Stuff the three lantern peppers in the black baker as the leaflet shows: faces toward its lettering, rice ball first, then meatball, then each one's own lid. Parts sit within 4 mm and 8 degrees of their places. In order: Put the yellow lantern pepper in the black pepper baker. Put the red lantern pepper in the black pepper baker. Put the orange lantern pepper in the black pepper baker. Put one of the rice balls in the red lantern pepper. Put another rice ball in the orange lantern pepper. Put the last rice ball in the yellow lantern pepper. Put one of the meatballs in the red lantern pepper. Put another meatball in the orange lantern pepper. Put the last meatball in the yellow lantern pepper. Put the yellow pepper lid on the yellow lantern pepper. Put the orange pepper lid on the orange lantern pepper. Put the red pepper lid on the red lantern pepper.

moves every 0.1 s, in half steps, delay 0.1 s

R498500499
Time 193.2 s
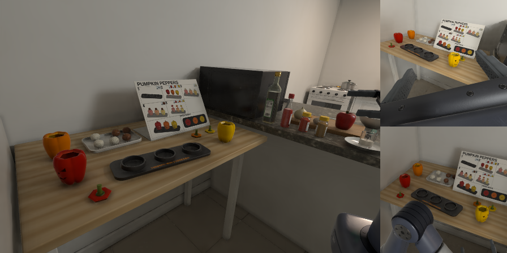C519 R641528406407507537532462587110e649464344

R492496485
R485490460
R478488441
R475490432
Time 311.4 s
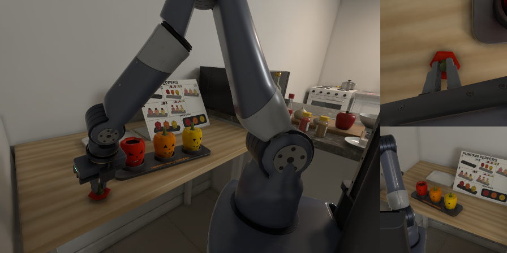C519 R441588361471592528568499574012e508465345

R507412517500486500500
R510408530500488500500
R516416544500492500500
R521432563
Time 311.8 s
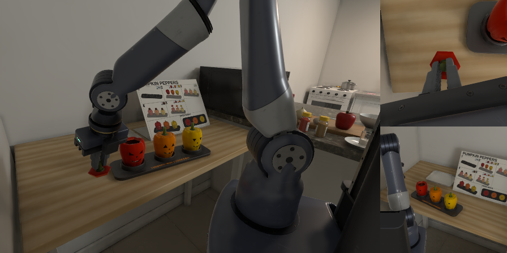C519 R443570364469592525561499579012e523458347

R525450577500502500500
R530466588500504500500
R531480591500506500500
R530494586502506499500
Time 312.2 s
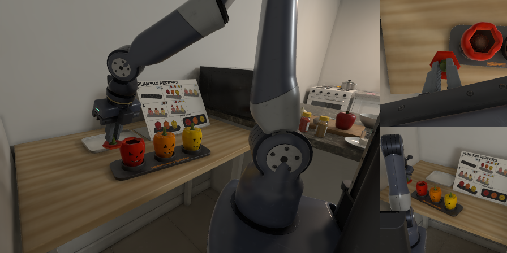C519 R448558380469592524560500580012e534455350

R525502577502506499500
R519512560
R515520540
R509514519
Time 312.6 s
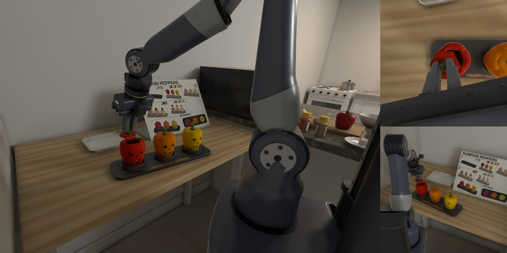C519 R454558396470592525563499577012e535455354

hold
hold
hold
R502510501
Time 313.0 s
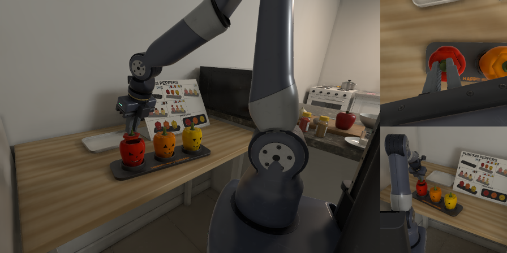C519 R455560399470592526563499577012e534456355

R502520499
R502522499
R502516501
R502510501
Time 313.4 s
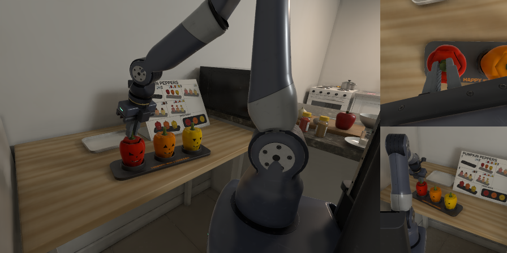C519 R455564399470592526563499577012e532456356

hold
hold
hold
R502498501500498500522
hold
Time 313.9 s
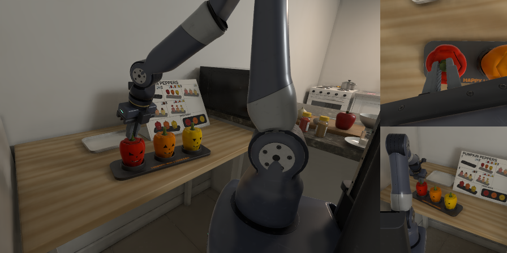C519 R455565399470592526563499577012e531456356

hold
hold
R500500500
hold
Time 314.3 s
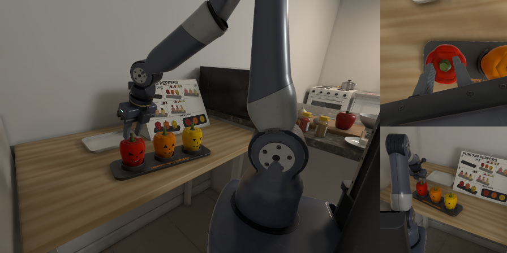C519 R455565399470592525563499578034e531456356

R500484500
R502458501
R502436501
R502420501
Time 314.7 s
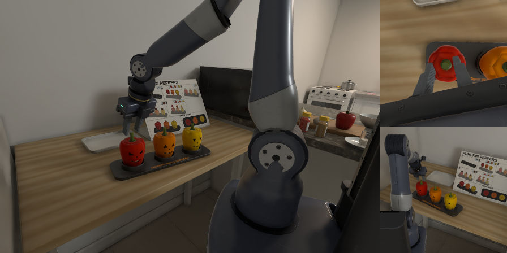C519 R455559399470592525563499578034e534456355

R501418498
R501422498
R502440501
R501472502
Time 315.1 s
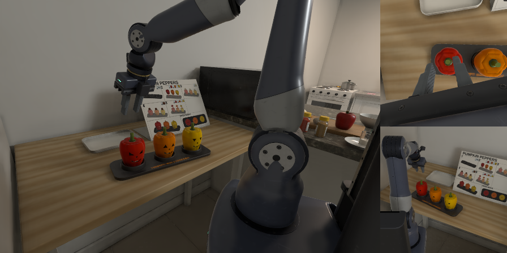C519 R455542398470592526563499578034e542454351

R499494502
hold
hold
hold
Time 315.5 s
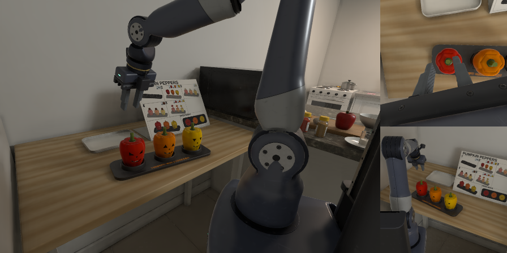C519 R455540399470592526563499578034e544454350

hold
hold
hold
hold
